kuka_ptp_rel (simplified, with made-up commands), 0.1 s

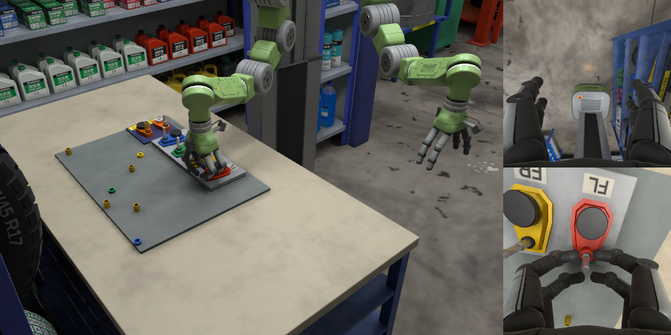R joints 60 -17 65 62 124 143 45, 284 -542 44, 0 0 -100, 94 33 0, 16, tips 18 -17 131, 18 15 131, -18 12 130, -18 -11 130. L joints -15 33 16 63 121 147 -134, 601 57 76, 0 0 -100, 0 -100 0, 126, tips 18 74 147, 18 -74 147, -18 -74 147, -18 74 147. Torso joints 746. Base. Camera 1335 -1005 826, -72 42 -55, 51 86 -1

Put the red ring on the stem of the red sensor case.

R: GRIP(16.1)
R: SET_thumb({thumb_x 0.0, thumb_y -1.8, thumb_z 0.3})
R: SET_index({index_x 0.0, index_y 2.0, index_z 0.0})
R: SET_ring({ring_x 0.0, ring_y -0.6, ring_z 1.0})
